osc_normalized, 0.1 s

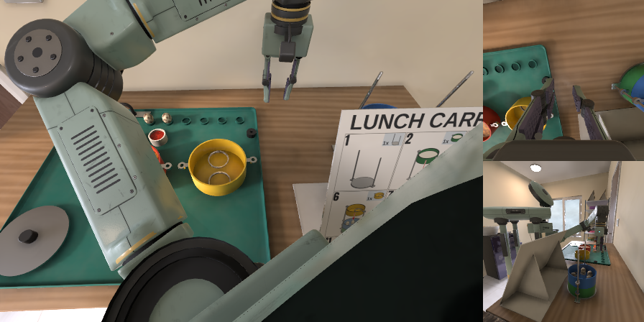R 515 -332 136, 0 -1 -100, -64 -77 1, 33. Base. Head -33 55. Camera 217 -39 437, 48 -31 -82, -54 -84 0

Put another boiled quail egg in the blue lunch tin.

[0.084, 0.113, -0.027, -0.001, 0.005, 0.014, 0.46, 0.000, 0.000, 0.000, 0.000, 0.000]
